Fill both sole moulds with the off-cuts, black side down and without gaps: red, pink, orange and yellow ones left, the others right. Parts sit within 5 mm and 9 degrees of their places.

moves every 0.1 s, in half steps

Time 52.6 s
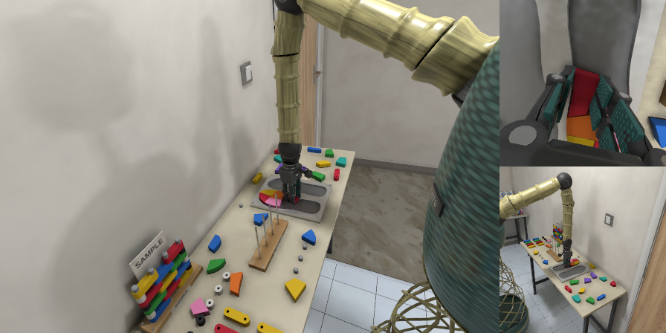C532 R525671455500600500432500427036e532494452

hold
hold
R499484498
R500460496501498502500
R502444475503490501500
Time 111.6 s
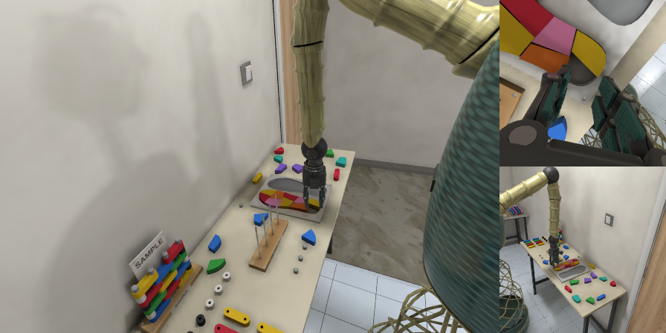C532 R543663435500600500598500481039e542486432

R500500500
hold
hold
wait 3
R500498500e505498498
Re509498496
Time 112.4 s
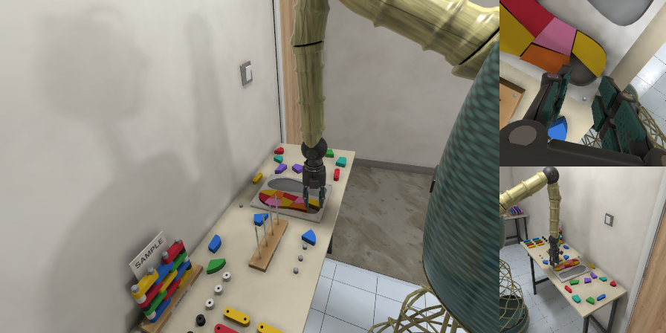C532 R543663435500600500598500481039e543486432

Re511500495
Re511500495
Re511500495
Re513500494
Re517500495
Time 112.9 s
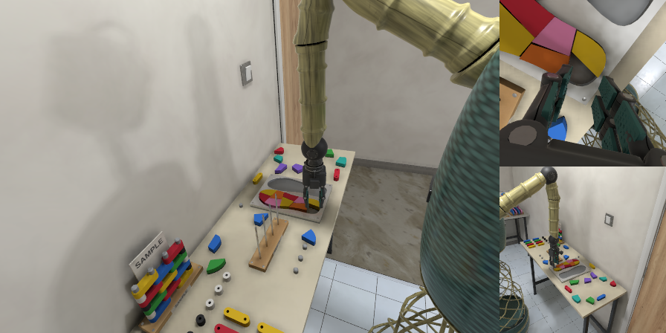C532 R543663435500600500598500481039e546486431

Re519500494
Re520500491
R499498498e522500490
Re524500490
Re526502491
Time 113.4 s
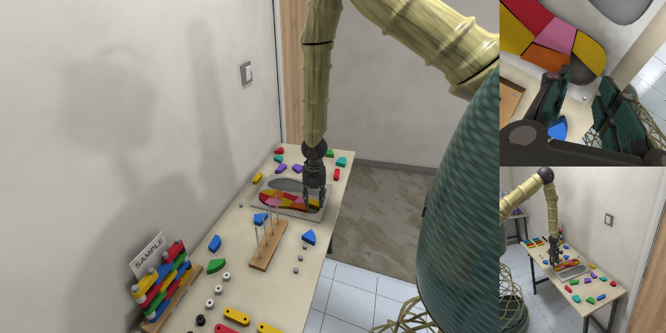C532 R543663435500600500598500481039e551486428

Re528502490
Re530502489
Re530504489
R500498500e532504488
Re531504486
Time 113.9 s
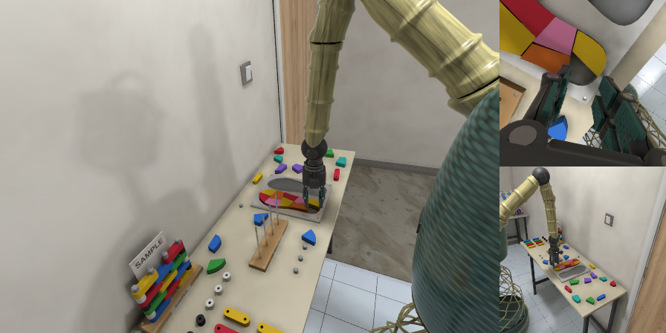C532 R543663435500600501598500481039e559487425

Re531506486
Re532508488
Re534508487
Re533508485
Re533510485
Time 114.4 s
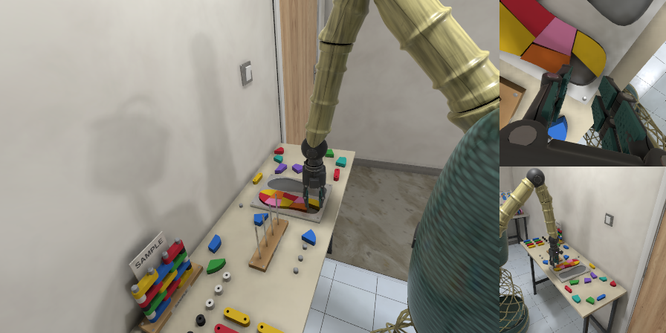C532 R543663435500600501598500481039e568489421

Re534510487
Re534512487
Re535512485
Re535514485
Re535514485
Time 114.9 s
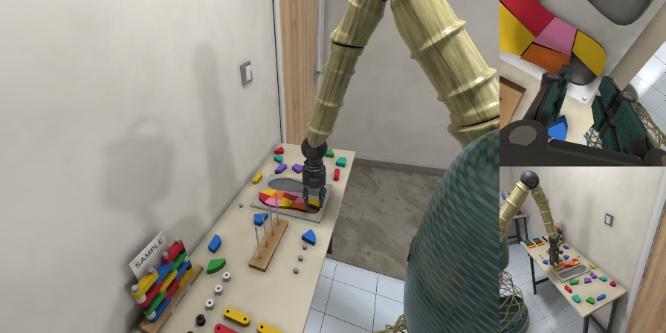C532 R543663435500600501598500481039e577492417

Re535514485
Re535516485
Re535516485
Re535518485
Re535518485
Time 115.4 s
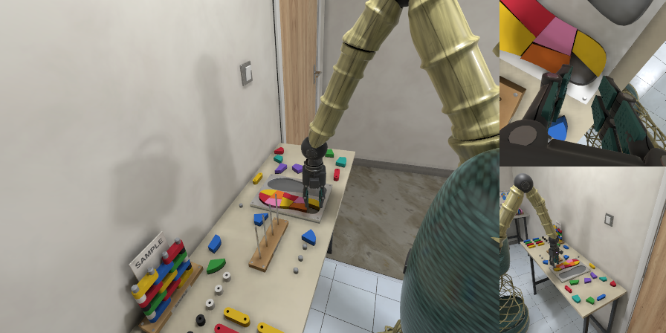C532 R543663435500600501598500481039e586496413

Re531518486
Re524516490
Re518512492
R499502498e515512494
Re513510494
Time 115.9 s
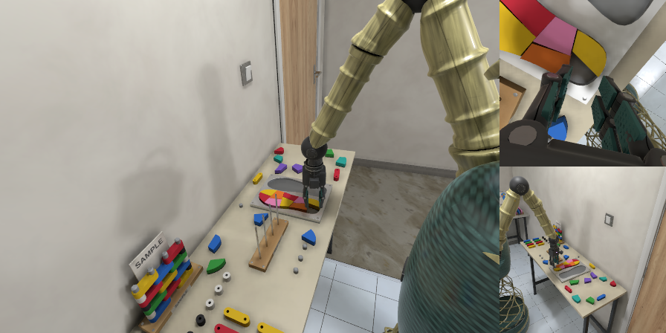C532 R543663435500600501598500481039e593499410

Re511508495
hold
Re504506498
hold
hold
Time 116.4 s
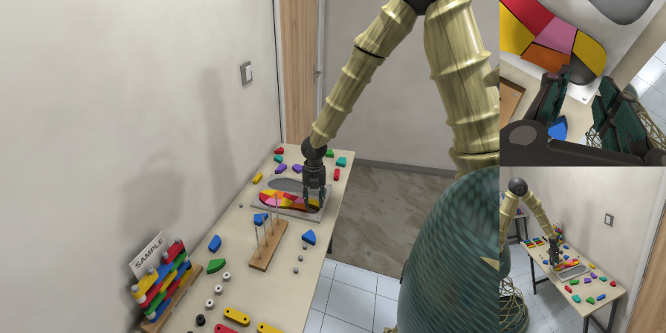C532 R543663435500600501598500481039e595501409

hold
hold
R496500526498492501503
R492500556498484501504
R489502590498474501500
R487502609500468500503
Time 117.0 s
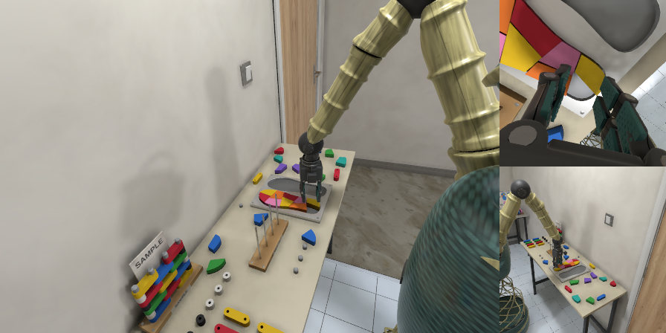C532 R541663446500600499600500493043e599503419

R485502616500464500500
R485502616500464500500
R486502618500464500500
R486500618502464499504e533548579
R484500617503464501500e532552578
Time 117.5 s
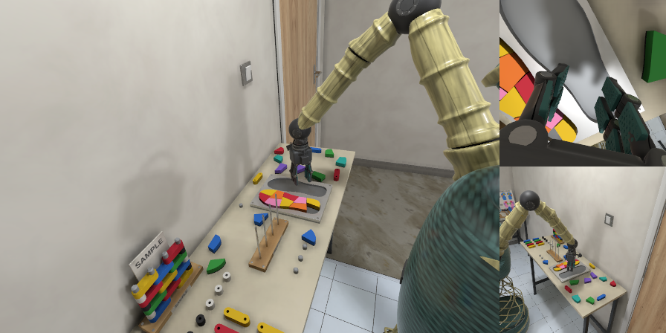C532 R538663474500600499597500523049e607515442

R484500617503464501503e529554575
R484502617502464499500
R484502617500464500500
R483502615501464502500
R485500616501464502505
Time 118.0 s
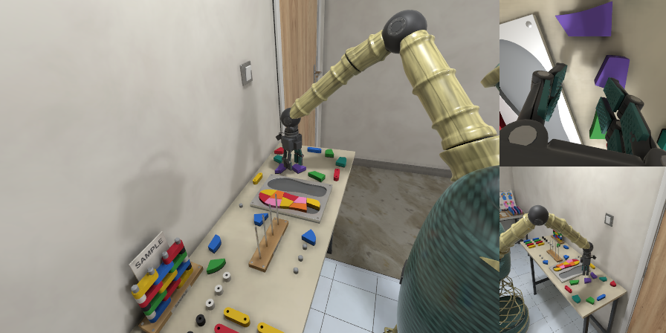C532 R533663509500600499582501557053e614531462

R483500615503464501500
R484502617503464501500
R482502613501464502500e497574552
R483502610501466502504e491576548
R484504603503468501500e482570539
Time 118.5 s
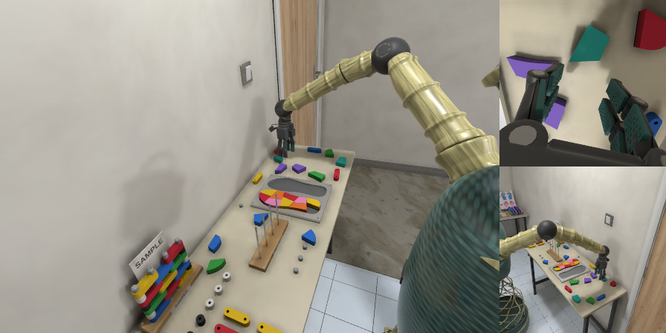C532 R529664540500600499559501580062e613551476

R484504592503470501503
R486502578503474501500
R489502568501478502500
R489504555501482502500
R489504544503486501500
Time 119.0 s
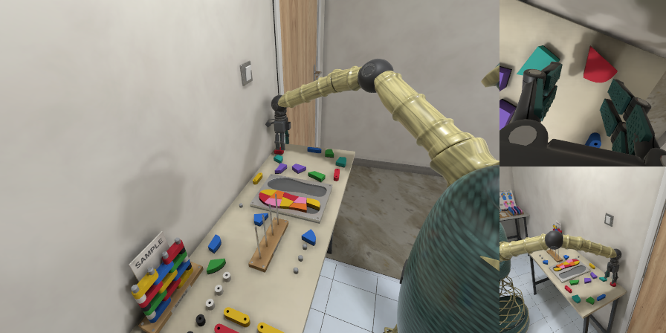C532 R526665562500600498540502592065e606567483

R492504532502490499500
R494504520502492499500
R498504510
hold
hold
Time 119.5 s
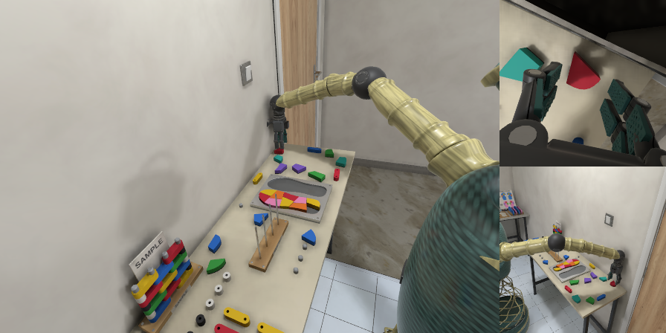C532 R525666567500600499534501594065e603572484

R499498498
hold
hold
R499498498
hold
hold
R499498498
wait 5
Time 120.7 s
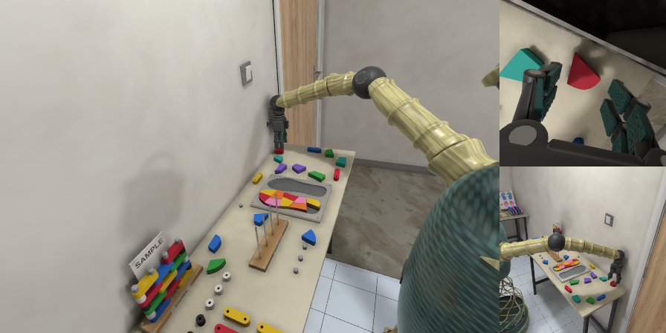C532 R525666567500600500534500594065e603571484

R498510501501500502496
R495522502
R496528502500498500500
R498524501
R499516498
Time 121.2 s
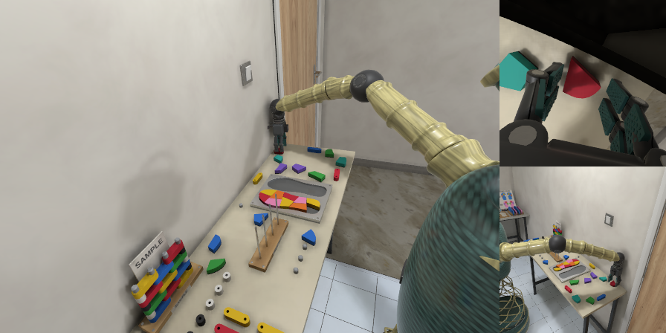C532 R524671568500600500533500594061e602574484

R499510498502500499478
hold
R499500498500500500500
hold
R499498498
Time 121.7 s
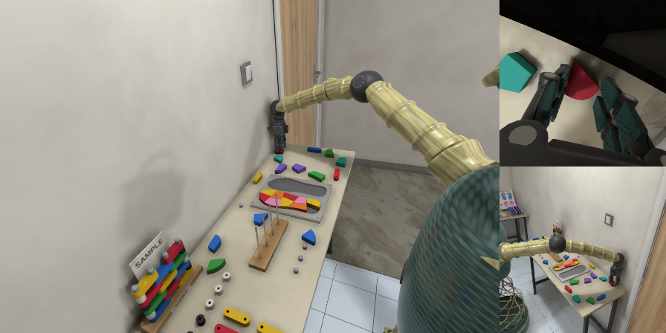C532 R524672567500600500533500594043e601575484

R501476497
R502452490500502500500
R514444461500512500500e538444488
R526454430500522500500
R538468407500530500500
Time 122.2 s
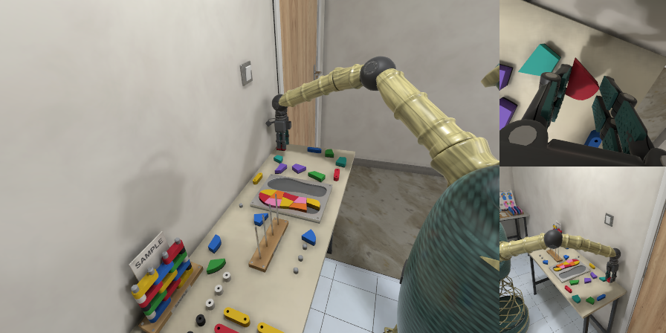C532 R527663560500600500541500591041e609564482

R539478395500534500500
R538486387499536498500
R537488385499536498500e545422458
R535492386499536498500
R532494385497536499500
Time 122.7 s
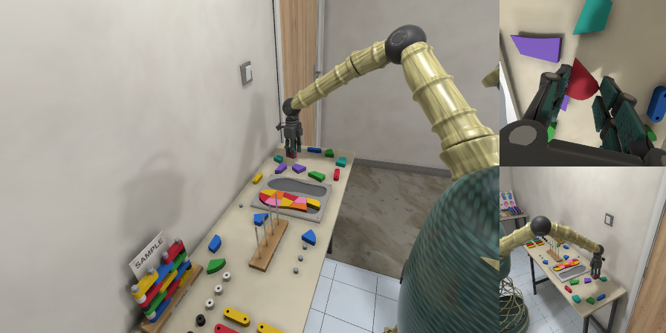C532 R538660527499600501570500571041e622541471

R527494383497536499500
R524494382500536500500
R520496382500536500500e498436440
R516498382497536499500
R511500381497536499500
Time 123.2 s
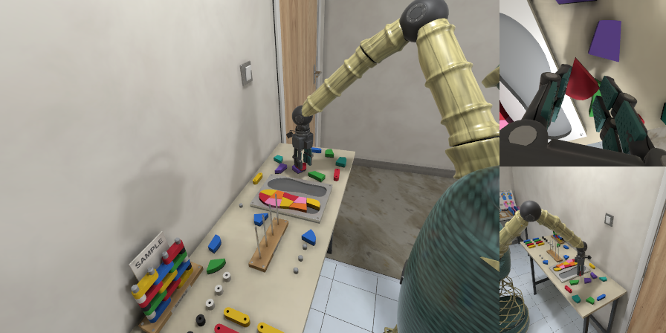C532 R544659496499600500590501544041e622522455

R508500380499536498500
R504498380499536498500
R500498380498536501500e463454427
R498502383498536501500e463460427
R496504386499534498500e459464426
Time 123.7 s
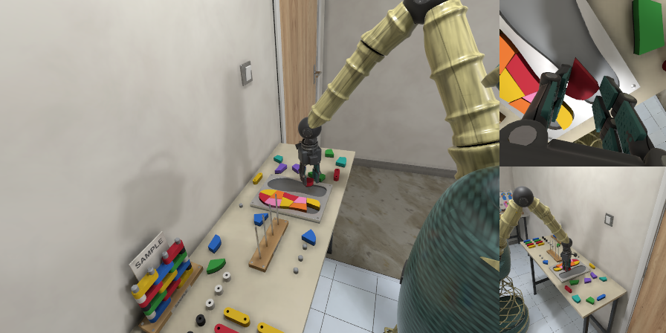C532 R545660465499600501599500512041e612508434

R493502394499532498500e456470430
R490502404498528501500e460474435
R491504416498524501500e466482443
R492506427498520501500
R493508440498518501500
